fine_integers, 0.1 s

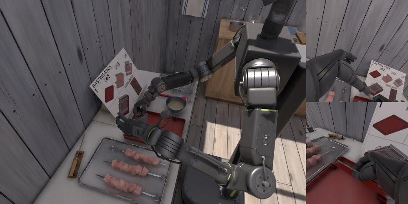R 537 142 75, -17 53 -83, 98 20 -7, 0, tips 13 34 104, 18 47 103, 4 46 101, -8 34 55, -18 33 50. L 470 373 343, 41 -83 -37, -91 -40 -10, 81, tips 13 10 103, 18 -89 104, 3 -90 105, -11 -90 102, -24 -88 86. Base. Camera 260 815 858, 21 -70 -68, -95 -30 1
53683,14174,7463,-16708,-20016,-4305,0,1327,3420,10385,1810,4735,10298,361,4554,10068,-839,3372,5540,-1804,3290,5044,46970,37253,34286,18288,-12849,13214,8060,1264,1036,10330,1774,-8903,10426,333,-8952,10525,-1055,-9013,10209,-2365,-8786,8575,0,0,0

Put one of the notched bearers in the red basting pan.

53679,14166,6671,-16642,-20001,-4309,22,1351,4328,10064,1773,4279,10114,336,4120,9804,-840,3373,5495,-1784,3291,5057,46969,37245,34289,18287,-12863,13216,8060,1263,1028,10332,1775,-8898,10428,333,-8947,10526,-1057,-9014,10208,-2366,-8785,8576,-7,1,1
